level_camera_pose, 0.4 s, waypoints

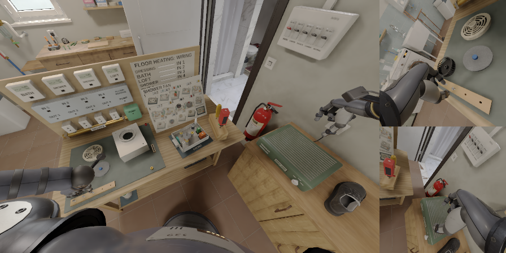R 454 330 283, 0 100 0, 28 0 96, 37, tips 15 11 124, 15 82 126, 6 44 74, -10 40 66, -22 39 60. L -483 644 153, -4 98 -17, 98 0 -21, 8, tips 15 -31 125, 15 -63 126, 7 -44 74, -10 -40 66, -21 -39 59. Base. Head 8 50. Camera 718, 0 77 64, 100 0 0
R614583321500600500528500596037t500500500i500500500m500500500r500500500l500500500 L379661288496598483598500479008t500500500i500500500m500500500r500500500l500500500 B500500500 E500500

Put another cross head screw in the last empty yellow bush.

R614583321500600500528500596036i500501500 L379670288496598483598500479007t500499500i499500500l499500499
